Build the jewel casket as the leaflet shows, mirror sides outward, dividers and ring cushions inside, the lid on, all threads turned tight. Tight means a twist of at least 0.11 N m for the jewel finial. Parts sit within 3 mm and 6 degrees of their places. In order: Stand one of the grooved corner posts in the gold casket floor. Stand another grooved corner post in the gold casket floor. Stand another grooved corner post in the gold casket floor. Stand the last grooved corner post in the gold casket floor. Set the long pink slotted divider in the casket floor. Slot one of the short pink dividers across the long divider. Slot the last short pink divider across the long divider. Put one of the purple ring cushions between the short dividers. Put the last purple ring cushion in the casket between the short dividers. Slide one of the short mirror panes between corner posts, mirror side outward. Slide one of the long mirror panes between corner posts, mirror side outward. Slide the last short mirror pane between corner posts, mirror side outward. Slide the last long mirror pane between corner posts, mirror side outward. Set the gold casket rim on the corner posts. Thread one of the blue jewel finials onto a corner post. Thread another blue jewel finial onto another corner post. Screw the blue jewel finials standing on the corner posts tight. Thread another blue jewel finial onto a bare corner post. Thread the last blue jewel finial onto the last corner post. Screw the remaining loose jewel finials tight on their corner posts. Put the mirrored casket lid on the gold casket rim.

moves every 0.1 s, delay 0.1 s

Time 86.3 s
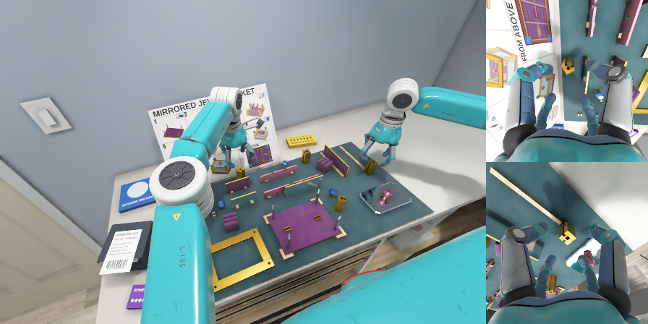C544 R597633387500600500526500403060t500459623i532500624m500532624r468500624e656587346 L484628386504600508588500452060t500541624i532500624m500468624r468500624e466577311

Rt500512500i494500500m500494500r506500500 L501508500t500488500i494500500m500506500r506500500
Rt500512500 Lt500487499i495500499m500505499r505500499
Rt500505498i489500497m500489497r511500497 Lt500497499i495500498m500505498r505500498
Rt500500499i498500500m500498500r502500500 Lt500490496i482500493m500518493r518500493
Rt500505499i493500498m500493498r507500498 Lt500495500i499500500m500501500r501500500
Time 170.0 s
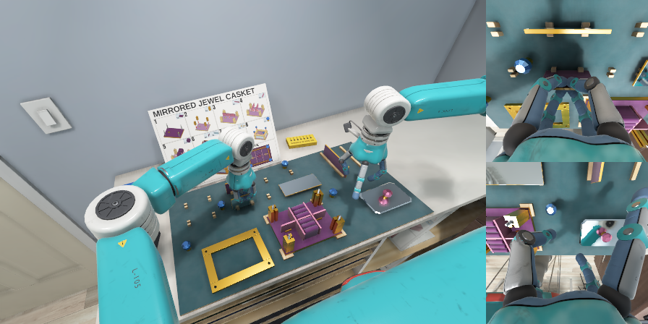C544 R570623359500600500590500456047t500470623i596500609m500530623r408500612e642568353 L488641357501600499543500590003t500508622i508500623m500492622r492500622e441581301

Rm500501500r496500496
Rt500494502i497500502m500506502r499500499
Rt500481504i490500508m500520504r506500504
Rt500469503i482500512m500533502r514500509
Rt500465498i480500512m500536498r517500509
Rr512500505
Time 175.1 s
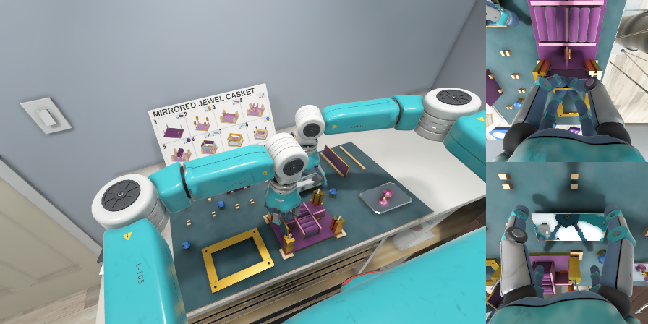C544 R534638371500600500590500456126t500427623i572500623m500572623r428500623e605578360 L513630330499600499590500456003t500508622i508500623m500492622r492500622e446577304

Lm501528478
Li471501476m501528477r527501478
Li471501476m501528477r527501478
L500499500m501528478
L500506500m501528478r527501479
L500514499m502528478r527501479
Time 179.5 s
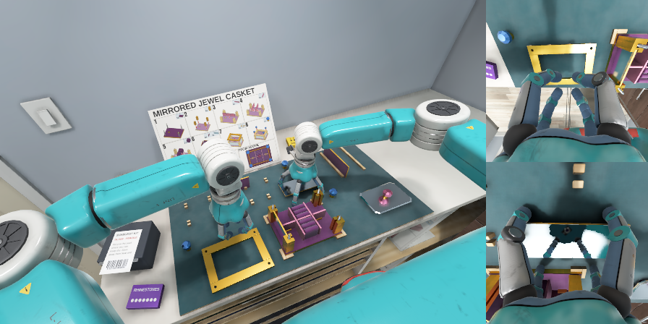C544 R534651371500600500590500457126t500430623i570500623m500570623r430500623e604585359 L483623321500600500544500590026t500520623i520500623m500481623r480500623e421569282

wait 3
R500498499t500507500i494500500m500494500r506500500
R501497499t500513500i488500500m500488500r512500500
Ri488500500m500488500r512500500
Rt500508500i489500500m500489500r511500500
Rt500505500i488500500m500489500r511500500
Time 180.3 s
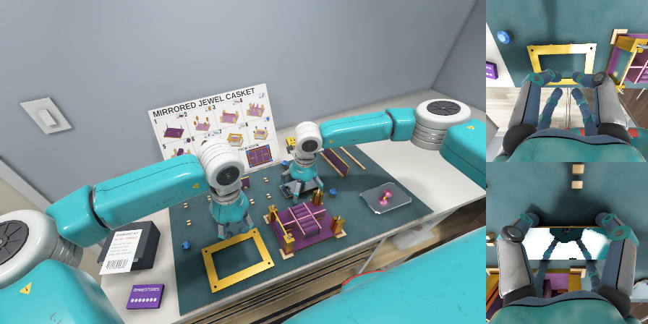C544 R534650371500600500590500457101t500443623i557500623m500557623r443500623e604585359 L483623321500600500544500590026t500520623i520500623m500481623r480500623e421569282

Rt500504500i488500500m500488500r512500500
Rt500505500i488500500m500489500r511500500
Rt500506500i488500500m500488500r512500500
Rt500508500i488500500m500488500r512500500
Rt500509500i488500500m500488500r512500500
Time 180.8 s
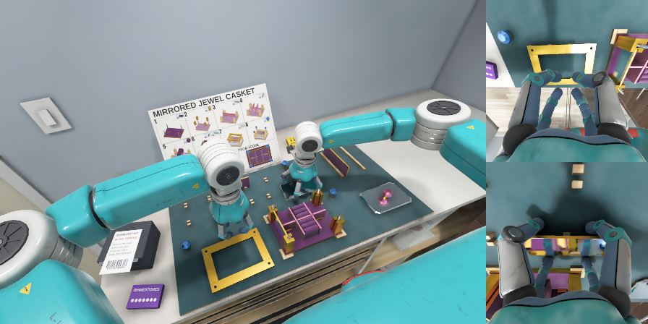C544 R534650371500600500590500457077t500451623i541500623m500542623r460500623e604585359 L483623321500600500544500590026t500520623i520500623m500481623r480500623e421569282

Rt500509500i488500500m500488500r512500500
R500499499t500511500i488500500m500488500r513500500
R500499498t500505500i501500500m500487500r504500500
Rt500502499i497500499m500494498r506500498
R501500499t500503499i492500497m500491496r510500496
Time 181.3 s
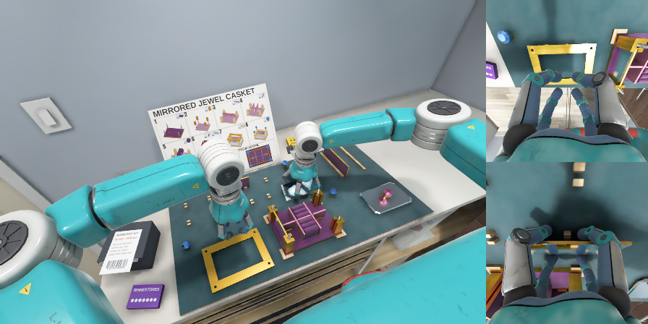C544 R534650371500600500590500457054t500462623i532500623m500529624r470500624e604585359 L483623320500600500544500590026t500520623i520500623m500481623r480500623e421569282

Ri491500497m500495497r507500497
R501498498t500507499i489500497m500492497r510500497
Rt500508499i491500498m500492498r508500498
R501498498t500508499i491500498m500491498r509500498
Rt500506499i492500498m500492498r508500498
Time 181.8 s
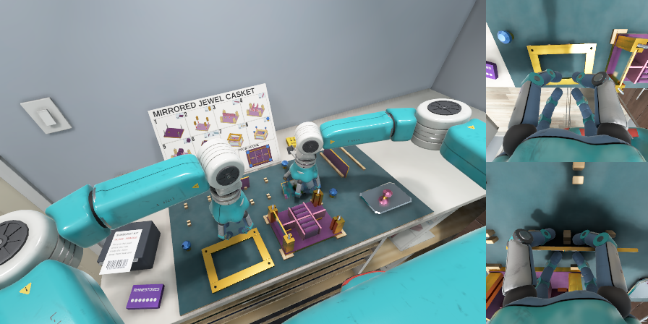C544 R534650370500600500590500457035t500471622i518500620m500520620r482500620e605585360 L483623321500600500544500590026t500520623i520500623m500481623r480500623e421569282

Rt500504499i494500498m500493498r507500498
Rt500504499i495500498m500494498r505500498
hold
R500498499t500501500i499500500m500499500r499500500
Rt500498501i507500502m500507502r491500503
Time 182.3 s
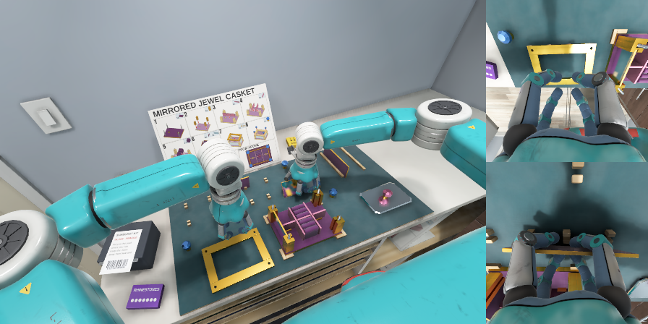C544 R534650370500600500590500457025t500476621i514500619m500514619r488500618e605585360 L483623321500600500544500590026t500520623i520500623m500481623r480500623e421569282

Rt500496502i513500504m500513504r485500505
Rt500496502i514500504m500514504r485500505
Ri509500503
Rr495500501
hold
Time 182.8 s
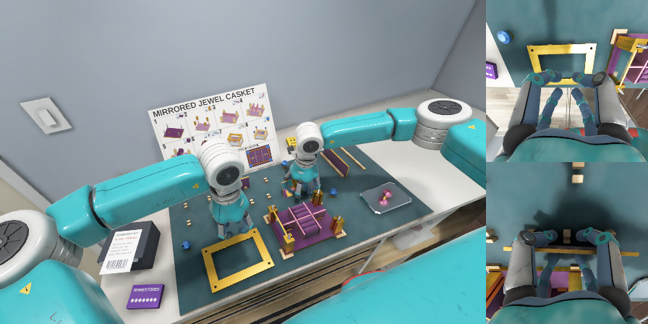C544 R534650370500600500590500457044t500471623i528500623m500529623r471500623e605585360 L483623321500600500544500590026t500520623i520500623m500481623r480500623e421569282

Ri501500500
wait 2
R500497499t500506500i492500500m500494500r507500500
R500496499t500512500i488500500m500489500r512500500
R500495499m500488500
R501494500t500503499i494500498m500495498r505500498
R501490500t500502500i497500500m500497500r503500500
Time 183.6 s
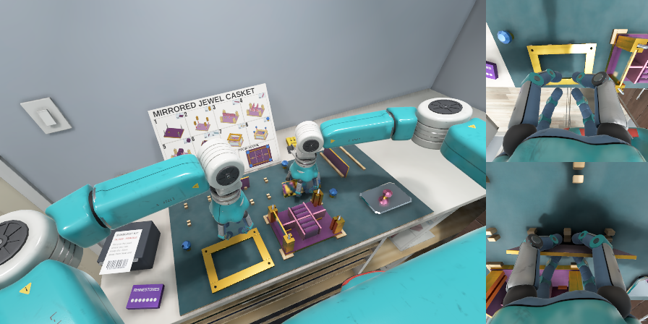C544 R534649370500600500590500457023t500482623i518500623m500518623r482500623e605584360 L483623321500600500544500590026t500520623i520500623m500481623r480500623e421569282

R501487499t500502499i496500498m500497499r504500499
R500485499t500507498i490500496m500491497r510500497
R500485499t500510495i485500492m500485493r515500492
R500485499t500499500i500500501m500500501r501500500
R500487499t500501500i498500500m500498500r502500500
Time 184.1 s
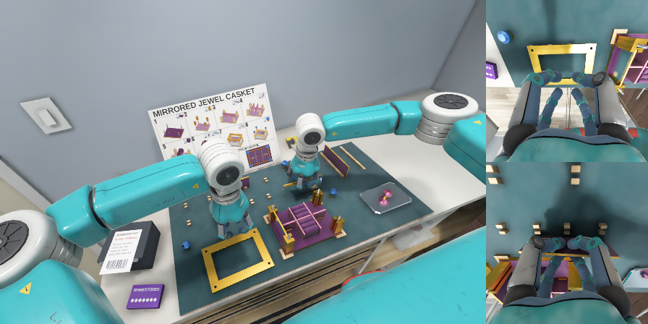C544 R534642370500600500590500457009t500488620i510500620m500511620r491500619e605580360 L483623321500600500544500590026t500520623i520500623m500481623r480500623e421569282

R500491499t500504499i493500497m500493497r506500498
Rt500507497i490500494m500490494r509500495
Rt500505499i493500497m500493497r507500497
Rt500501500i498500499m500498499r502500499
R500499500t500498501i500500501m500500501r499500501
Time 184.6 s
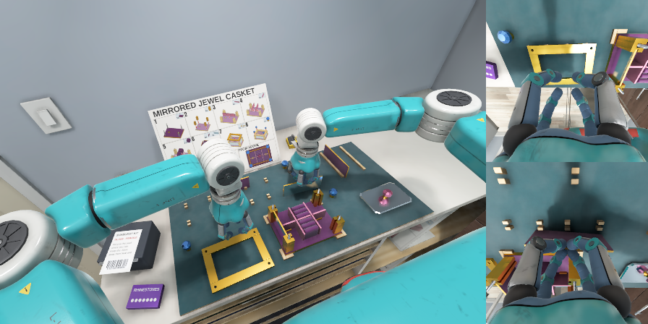C544 R534640370500600500590500457006t500490621i509500620m500509620r492500620e605579360 L483623320500600500544500590026t500520623i520500623m500481623r480500623e421569282

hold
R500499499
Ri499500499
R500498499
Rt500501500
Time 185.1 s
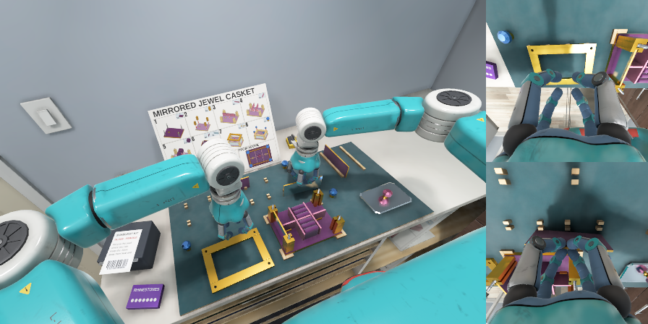C544 R534639370500600500590500457008t500488621i509500621m500510621r491500621e605579360 L483623321500600500544500590026t500520623i520500623m500481623r480500623e421569282

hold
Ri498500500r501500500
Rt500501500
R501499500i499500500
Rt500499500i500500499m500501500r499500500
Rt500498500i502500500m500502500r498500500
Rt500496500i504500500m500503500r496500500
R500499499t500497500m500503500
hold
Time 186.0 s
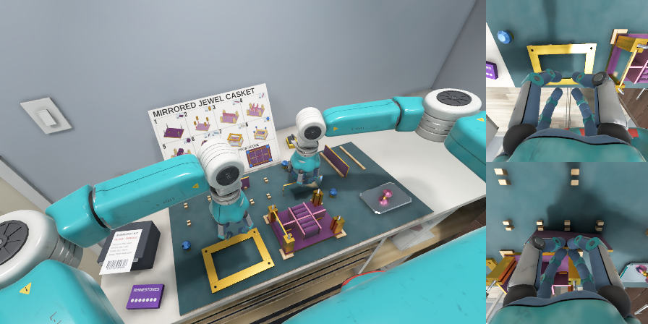C544 R534639370500600500590500457013t500486621i511500621m500512621r489500621e605579360 L483623321500600500544500590026t500520623i520500623m500481623r480500623e421569282

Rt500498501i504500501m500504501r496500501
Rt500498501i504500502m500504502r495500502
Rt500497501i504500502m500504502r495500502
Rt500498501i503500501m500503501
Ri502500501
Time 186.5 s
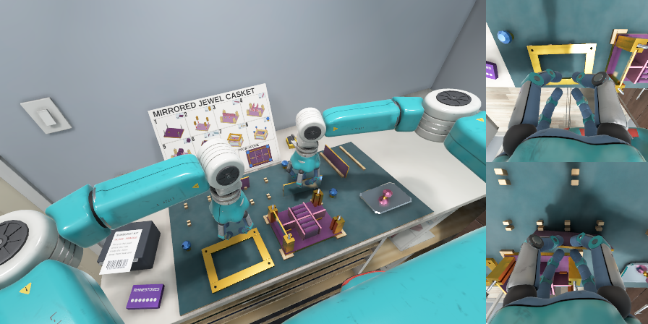C544 R534639370500600500590500457021t500483622i516500623m500517623r483500622e605579360 L483623321500600500544500590026t500520623i520500623m500481623r480500623e421569282

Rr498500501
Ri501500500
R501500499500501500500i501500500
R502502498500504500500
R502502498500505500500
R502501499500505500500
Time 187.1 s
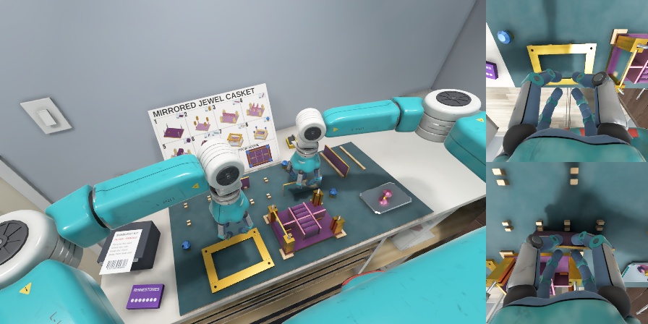C544 R534640370500600500589500454023t500482623i518500623m500518623r481500623e606579360 L483623321500600500544500590026t500520623i520500623m500481623r480500623e421569282

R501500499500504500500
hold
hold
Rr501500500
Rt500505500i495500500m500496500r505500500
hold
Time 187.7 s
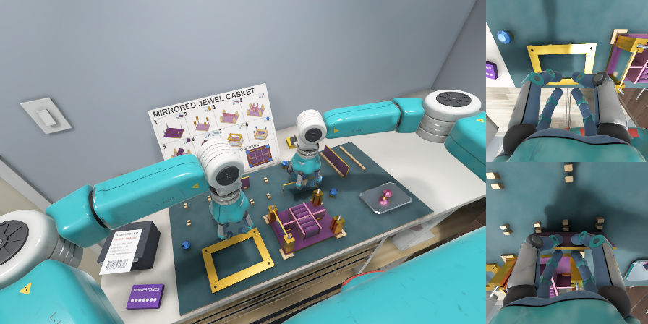C544 R535641370500600500587500450023t500482623i518500623m500518623r482500623e606580360 L483623321500600500544500590026t500520623i520500623m500481623r480500623e421569282

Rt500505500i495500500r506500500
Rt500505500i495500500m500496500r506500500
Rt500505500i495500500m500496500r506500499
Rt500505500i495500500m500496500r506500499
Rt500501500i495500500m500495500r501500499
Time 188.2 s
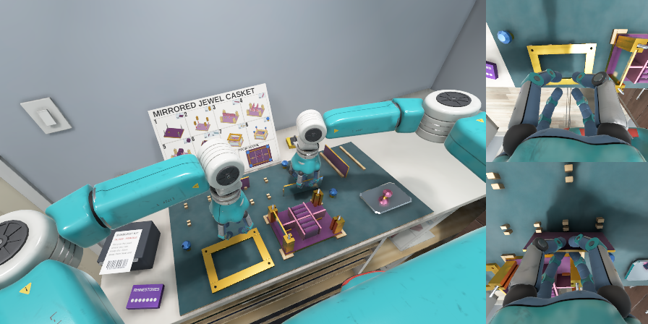C544 R535641370500600500587500450010t500489623i511500623m500512623r489500624e606580360 L483623321500600500544500590026t500520623i520500623m500481623r480500623e421569282

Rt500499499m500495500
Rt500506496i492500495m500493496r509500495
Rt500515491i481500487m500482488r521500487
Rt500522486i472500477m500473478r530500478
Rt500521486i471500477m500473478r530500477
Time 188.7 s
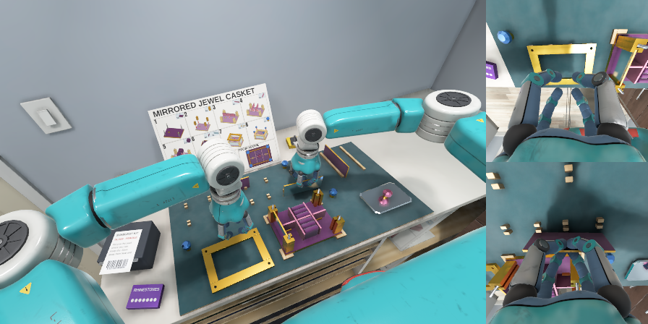C544 R535641370500600500587500450003t500492622i508500622m500509622r492500622e606580360 L483623321500600500544500590026t500520623i520500623m500481623r480500623e421569282

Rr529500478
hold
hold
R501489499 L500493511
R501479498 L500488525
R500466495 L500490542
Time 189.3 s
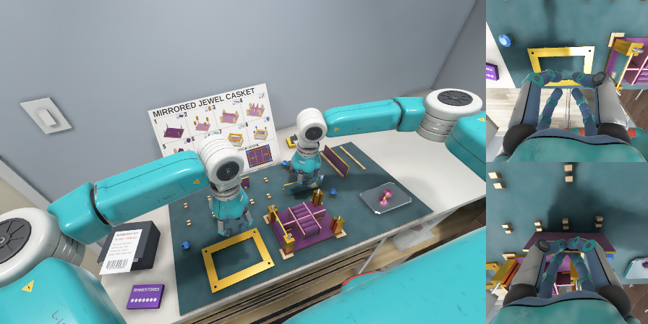C544 R535637370500600500587500450003t500493622i508500622m500509622r492500622e606577360 L483620326500600500544500590026t500520623i520500623m500481623r480500623e423568284

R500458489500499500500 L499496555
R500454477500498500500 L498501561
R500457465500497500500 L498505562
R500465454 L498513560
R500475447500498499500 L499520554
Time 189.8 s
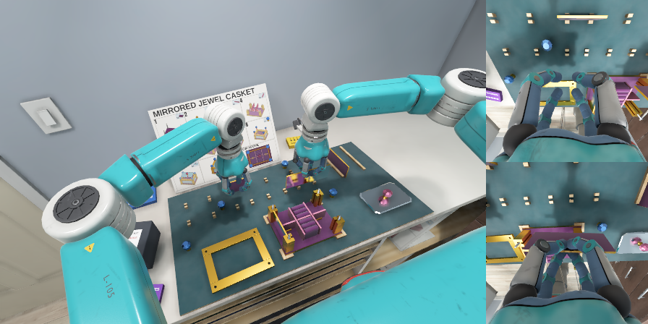C544 R534616355500600500588501453003t500493622i508500622m500509622r492500622e606566358 L483623358500600499544501590026t500520623i520500623m500481623r480500623e440572300

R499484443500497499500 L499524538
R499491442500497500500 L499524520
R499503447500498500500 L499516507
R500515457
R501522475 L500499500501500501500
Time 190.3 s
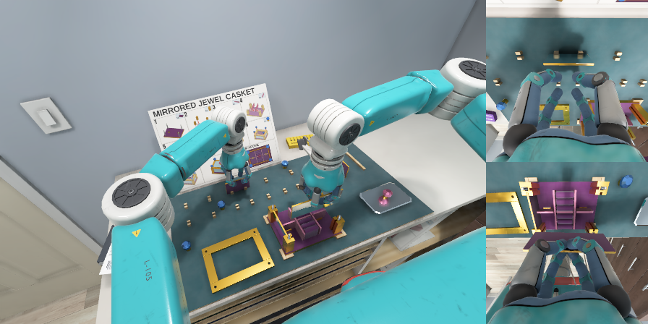C544 R533615328500600501590500456003t500493622i508500622m500509622r492500622e599562356 L483633369500600500544500590026t500520623i520500623m500481623r480500623e448578305

R501523491
R500514498
R500504500500499500500
hold
hold
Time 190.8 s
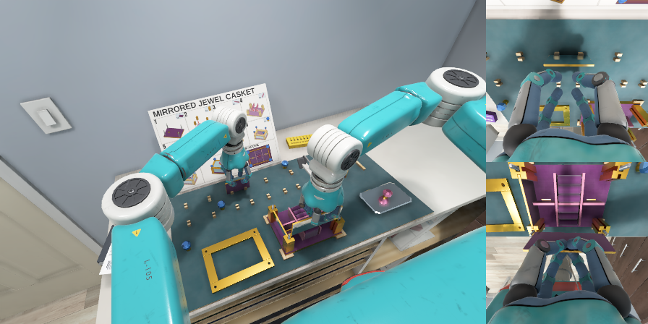C544 R533622326500600501590500457003t500493622i508500622m500509622r492500622e597566357 L483633369500600500544500590026t500520623i520500623m500481623r480500623e448578305

hold
R501500500499500501500 L500499501
R501502500498500501500 L500499503
R501503500498500501500 L500499505
R500503500498499501500 L499499505500500499500
R500503500 L499500504
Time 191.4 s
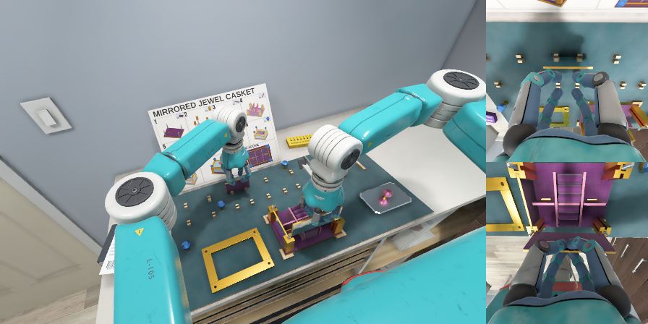C544 R533623326499600498590500457003t500493622i508500622m500509622r492500622e599568358 L483633371500600500544500590026t500520623i520500623m500481623r480500623e450578306

R500502500500500500500 L499501504
R501502499t500519487i472499477m499473479r528499478 L499502504
R501502499 L500502503500501500500
R501502499 L500503503
R500502499i472499477r528499478 L500503502
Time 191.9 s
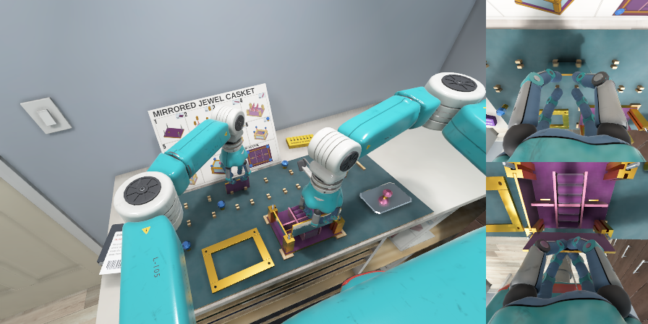C544 R533625326499600498591500458003t500492622i508500622m500509622r492500622e599569358 L483634373501600500544500590026t500520623i520500623m500481623r480500623e453579307

R500503498i472499477m499473478r528499478 L499503501
R500504498i472499477m499473478r528499478 L500504500
R501504499i472499477m499473478r528499478 L501504500500500499500
R501504499i472499477m499473478r528499478 L501504499
R500504499i472499477m499473478r528499478 L500504499
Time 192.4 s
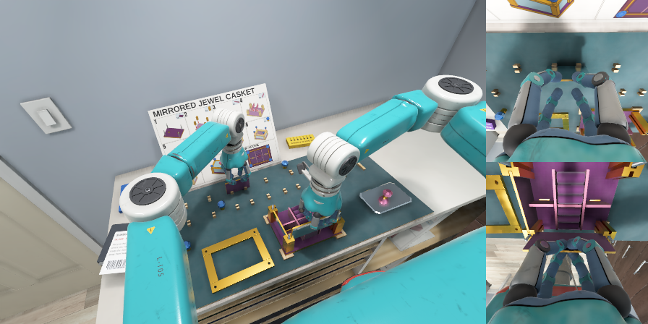C544 R533628326499600498591500458003t500492622i508500622m500509622r492500622e599571358 L482637374502600500544500590026t500520623i520500623m500481623r480500623e453581307

R500504499i472499477m499473478r528499478 L500504499
R501504499i472499477m499473478r528498478 L500504500
R501503499i472498477m499473478r528498478 L500504500
R500501499i472498477m499473478r528498478 L500502499
Ri472498477m499473478r528498478
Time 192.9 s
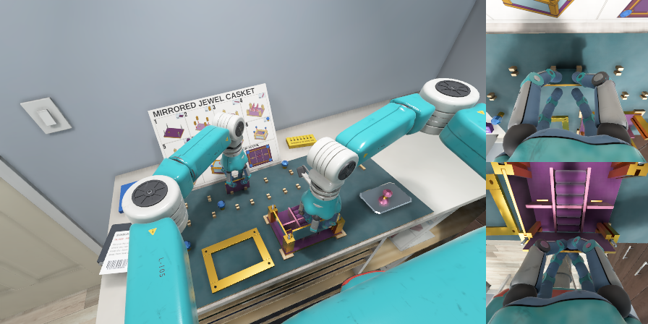C544 R533631326499600498591500458003t500492622i508500622m500509622r492500622e599572358 L482640374502600500544500590026t500520623i520500623m500481623r480500623e453582307

Rt500519488i472498477m499473478r528498478
Ri472498477m499473478r528498478
R501500499i472498477m499473478r528498478
R501505499500499500500i472498477m499473478r528498478 L500501499
R500511499i472498477m499473478r528498478 L501503499t500496500i496500500m500504500r504500500
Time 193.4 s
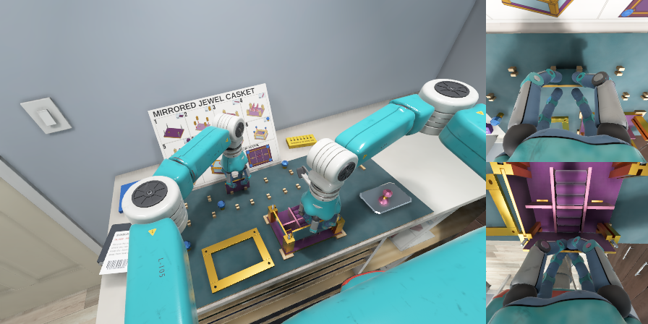C544 R533632326499600498591500458003t500493622i508500622m500509622r492500622e599573358 L482641374502600500544499590026t500520623i520500623m500481623r480500623e453583307

R500513499i472498477m499473478r528498478e498505500 Lt500495500m500505500r505500500
R500512499i472498477m499473478r528498478 Lt500495500i496500500m500505500r505500500
R501506499i472498477m499473478r528498478 L500498499t500495500i495500500m500505500r505500500
R500501499i472498477m499473478r528498478 Lt500495500i495500500m500505500r505500500
Ri472498477m499473478r528498478 Lt500495500i495500500m500505500r505500500
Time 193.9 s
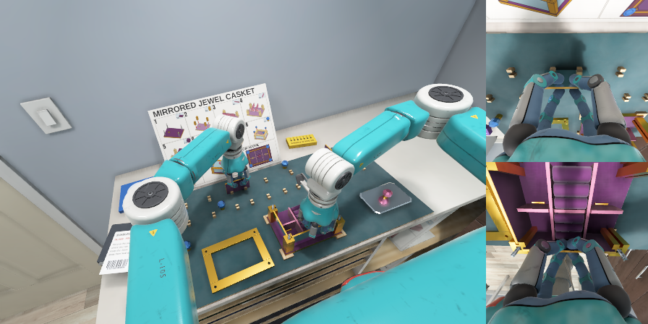C544 R533637326499600498591500458003t500493622i508500622m500509622r492500622e598575358 L482641374502600500544500590012t500512623i514500623m500487623r487500623e453583307

Ri472498477m499473478r528498478 Lt500495500i495500500m500506500r506500500
R501499499t500515491i477498484m499479485r522498485 Lt500498500i495500500m500506500r506500500
Rt500505498i492499496m500492496r508499496 Lt500500499i495500499m500501499r501500499
Rt500499500i501500500m500501500r499500500 Lt500494497i492500496m500509495r508500495
Rt500498500i502500500m500502500r498500500 Lt500485491i481500487m500520486r520500486
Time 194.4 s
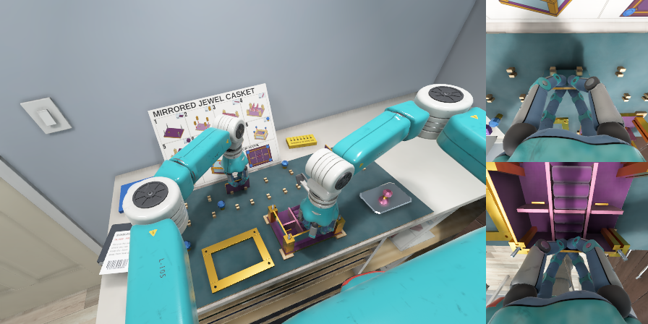C544 R533637326499600497591500458005t500491623i509500623m500510623r490500623e598575358 L482641374502600500544500590007t500510623i510500624m500490624r490500624e453583307

Rt500497499i503500499m500503499r497500499 Lt500478486i472500479m500529478r529500478
R500498499t500497499i503500499m500503499r497500499 Lt500479485i472500477m500530476r530500477
Rt500497500i503500500m500503500 Lm500529477
Rt500498500r498500500 Lt500480486r528500478
Rt500498500i502500500m500501500
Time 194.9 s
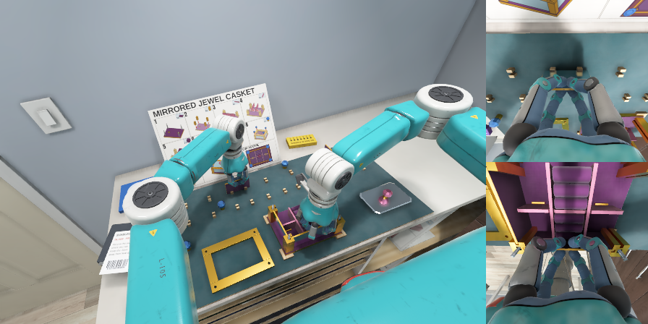C544 R533637326499600497591500458013t500487623i513500622m500514622r487500622e598575358 L482642374502600500544500590003t500508622i508500622m500492623r492500622e453583307

Ri502500501m500501501
Rr499500501
Rt500499501r499500501
Ri501500500
R500497499
R500490499
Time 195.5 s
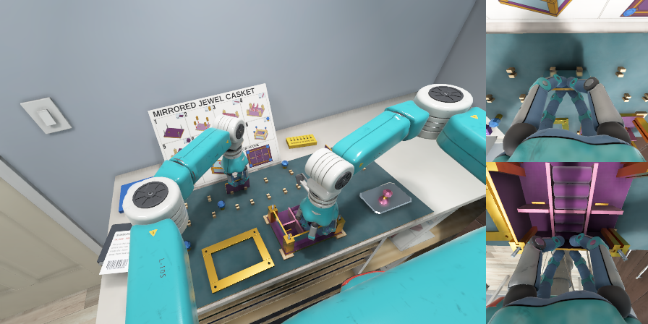C544 R533637326499600497591500458016t500485623i515500623m500515623r485500623e598575358 L482642374502600500544500590003t500508622i508500622m500492623r492500622e453583307

R501482501500499500500t500496500i504500500m500504500r496500500 L500497499
R506476510500495500500t500495500i505500500m500505500r495500500 L500489499
R512475521501491500500i504500500 L502479499500502500500
R519482535501484500500 L507467497500508500500
R525493546501477500500 L514459493500515501500
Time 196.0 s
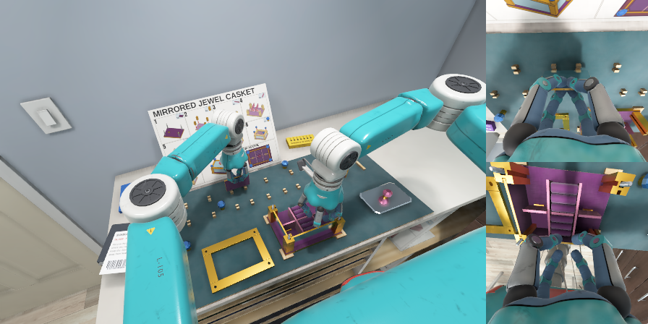C544 R538627335499600498596500472026t500480623i519500623m500519623r481500623e606570359 L483634373502600500549499587003t500508622i508500622m500492623r492500622e453579307

R527498552500471500500 L527458488500523501500
R528499552501467500500 L538462483500529500500
R527499551501465500500 L546470479500533500500
R527499551501464500500 L550477478500536500500
R527499552501463500500 L552484478499537500500
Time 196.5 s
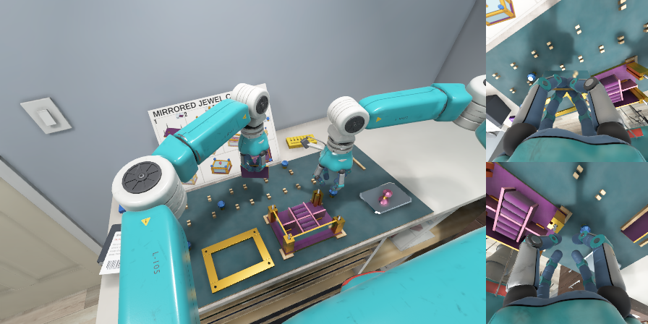C544 R553627362500600498595500530026t500480623i520500623m500520623r480500623e625573358 L503616364501600500587499549003t500508622i508500622m500492623r492500622e457569308

R528499552501463501500 L552488477499537500500
R528499551501465501500 L553491476500537500500
R527499551502467500500 L554493476500536500500
R526501550502470500500 L554495476500534500500
R525504547501474500500 L553498476500531500500
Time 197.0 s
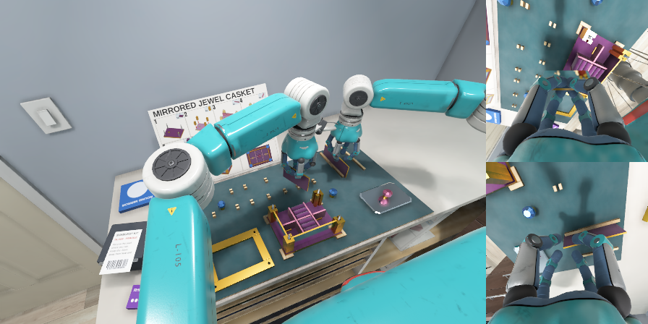C544 R569627390500600500560500580026t500480623i520500623m500520623r480500623e633575357 L531612351500600499599500483003t500508622i508500622m500492623r492500622e471567311

R519510534501482500500 L549507478500525500500
R511514521501488500500 L541516481500519499500
R505509509 L523522489500510499500
L507523496
L501515499500500500500
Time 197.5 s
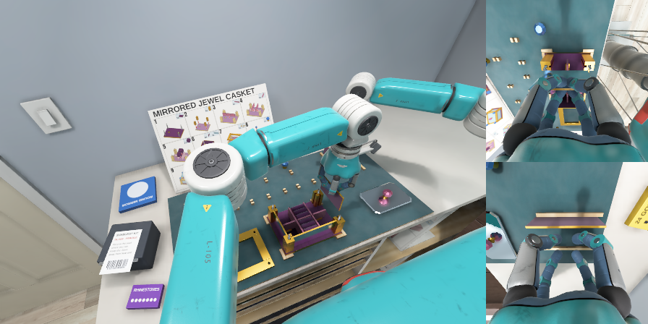C544 R575632401500600500543500590026t500480623i520500623m500520623r480500623e633578357 L548621343501600499590499456003t500508622i508500622m500492623r492500622e482571312

L500505499
R500498499 L500499499
hold
hold
Li472500477r528500479
R499499499 L501500499
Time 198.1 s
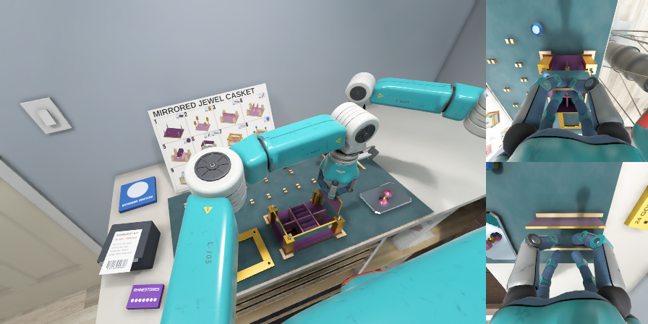C544 R575632401500600500543500590026t500480623i520500623m500520623r480500623e633578357 L548623343501600499590499456003t500508622i508500622m500492623r492500622e482572312

R497499498 L501502498499500501500
R496499497 L501503498498499501500
R496499497 L501503499
R496499497500499500500 L500503499
R496500497 L500502499
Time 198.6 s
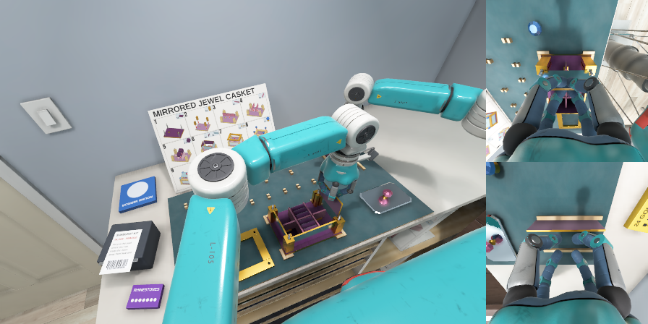C544 R573632400500600500543500590026t500480623i520500623m500520623r480500623e631578357 L548624342500600497590499457003t500508622i508500622m500492623r492500622e482573312

R496500497 L500502499
R496501497 L501502499
R496502497 L501502499
R497503498 L501503499
R498503498 L501504499
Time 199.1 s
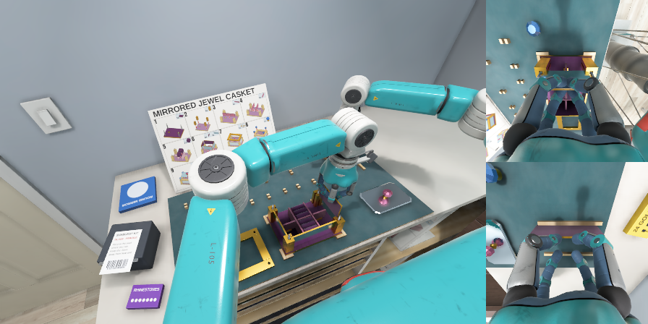C544 R571634399500600500543500590026t500480623i520500623m500520623r480500623e630579358 L548626342500600498590499457003t500508622i508500622m500492623r492500622e482574313

R499503498 L501504500
R500498499 L500498499
L500496499
hold
hold
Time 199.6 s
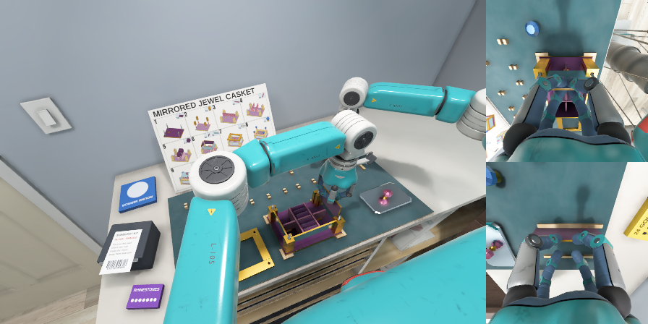C544 R570634399500600500543500590026t500480623i520500623m500520623r480500623e630579358 L548627342500600498590499457003t500508622i508500622m500492623r492500622e482575313

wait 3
R500500499 L501500499
R499502498 L501502500
R499504498 L501503500
R500504499 L501503499i471500476m500528478
R500504499 L501503499
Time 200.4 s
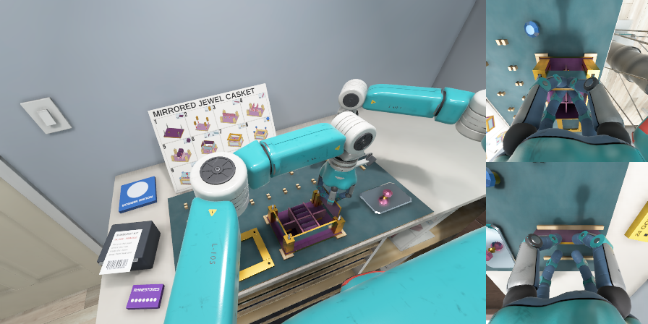C544 R570636398500600500543500590026t500480623i520500623m500520623r480500623e630580358 L548629342500600497590499457003t500508622i508500622m500492623r492500622e483575313

R500504499 L501503499
R501504499 L501504500
R501504500 L501504500
hold
R500500499 L501500499
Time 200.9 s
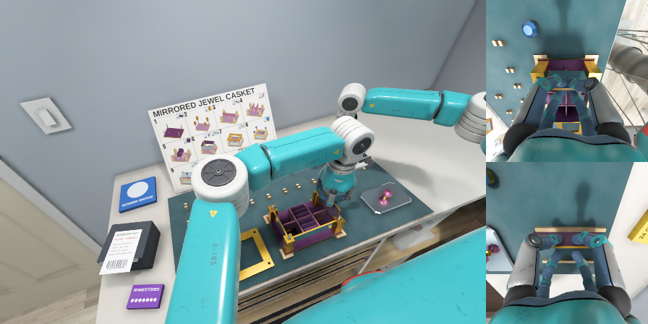C544 R570639399500600500543500590026t500480623i520500623m500520623r480500623e630582358 L548631342500600497590499457003t500508622i508500622m500492623r492500622e483577313

hold
hold
R501501499 L500506499
R501503499t500505500i496500500m500496500r505500500 L500513499
Rt500506500i495500500m500495500 L500516499
